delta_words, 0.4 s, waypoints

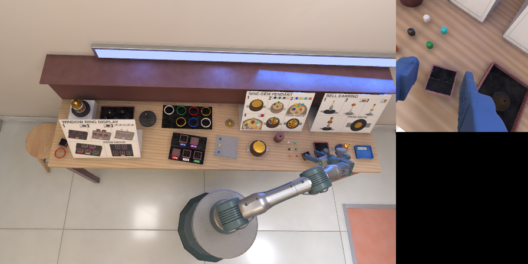R 810 1561 465, -21 80 56, 94 0 35, 58. Base. Camera 1630, 4 93 36, 100 -4 0

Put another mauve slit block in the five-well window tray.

R left 6 down 45 away 8 B500500500
